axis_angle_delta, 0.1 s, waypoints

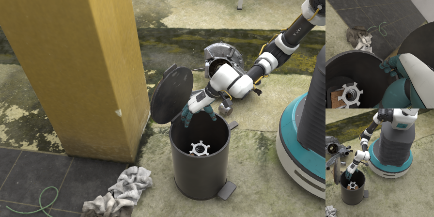R 525 -387 418, -4 3 -100, 81 -58 -5, 95, tips 15 -8 124, 21 103 125, 4 101 126, -13 99 122, -27 98 106. Camera 1152 204 1441, -41 -54 -74, -73 68 -9

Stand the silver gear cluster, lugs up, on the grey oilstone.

position: 0.0 0.0 -3.7; rotation: 0.19 0.20 -0.96 7.8; gripper: 9.6; thumb: 0.0 -0.3 0.0; index: 0.0 0.2 0.0; middle: 0.0 0.3 0.0; ring: 0.0 0.6 0.0; little: -0.1 0.5 -0.3
